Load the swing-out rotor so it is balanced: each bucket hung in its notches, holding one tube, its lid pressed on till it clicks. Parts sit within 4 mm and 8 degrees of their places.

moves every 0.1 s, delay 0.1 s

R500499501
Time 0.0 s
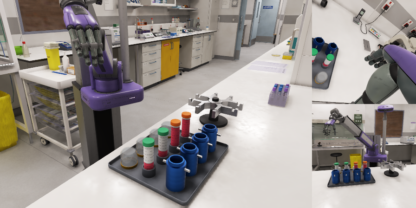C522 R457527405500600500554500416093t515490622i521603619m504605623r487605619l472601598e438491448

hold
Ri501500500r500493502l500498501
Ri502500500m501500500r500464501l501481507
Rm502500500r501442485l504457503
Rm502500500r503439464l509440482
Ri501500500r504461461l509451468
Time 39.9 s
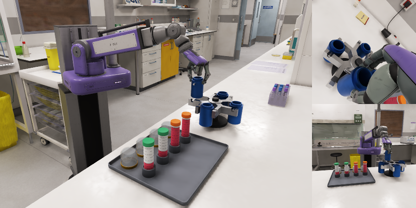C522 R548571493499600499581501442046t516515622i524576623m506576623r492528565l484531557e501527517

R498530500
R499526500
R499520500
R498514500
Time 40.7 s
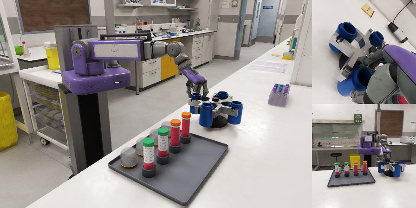C522 R548588492499600499581500442046t516515622i524576623m506576623r492528565l484531557e501539517

hold
Rt500515497i499493499m500492498r500500499l500500501
Rt500499500i499500500m499500500r500500501l500500501
Ri500501500m500501500r499500500l501500500
R499497500r500500499l501500500
R499489500t500499500i500501500m501501500r500500499
R499479499500501500500i500501500m500501500
R497468494500502500500t500495499i500505500m500505499r500500501l500500501
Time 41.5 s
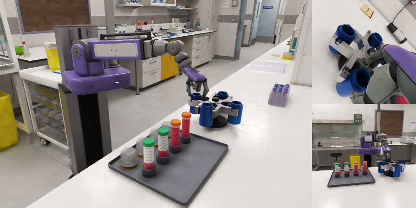C522 R548583492499600499581500441050t516513622i524578623m506579623r492528565l484531556e501535517

R494463487500503500500t499503499i500499500m500499499r499503513l498502514
R490468473500505500500t500505499m500497499r499503512
R487477461500506500500t500515499i500492500m500491499r499502507l499501509
R485488454500507500500t500499500i500498500m500499500r500502503l500501504
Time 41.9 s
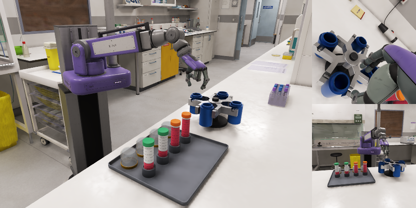C522 R544570482499600500577501436044t515518621i524577623m506577622r491531577l482532569e500525509

R483496452500507500500t500499500m500500501r500501501
R483501452500507500500t500497500i500501500m500500501
R483502452500507499500t501511499i499494500m500494499r500499497l501500499
R483503452499507499500t500499501i500501500m500501500r500500499l500500501
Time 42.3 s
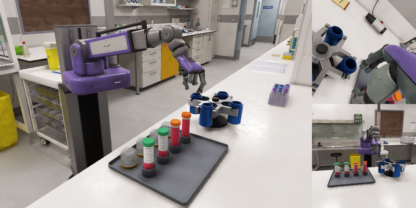C522 R537570461499600501570501428041t516519621i523575623m506575623r492531578l482532570e496524494

R483504452499507500500t500501500i500501500m500501500
R484506454499507500500t499496501i501504500m500504501r500500501
R485509458499506500500
R489511469499505500500i500501500m500501500
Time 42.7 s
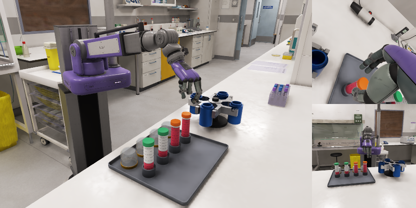C522 R531572444500600500563500422042t515519622i524576623m506576623r492531578l482532570e493526482

R493512482500504500500
R496508493
R498502498
hold
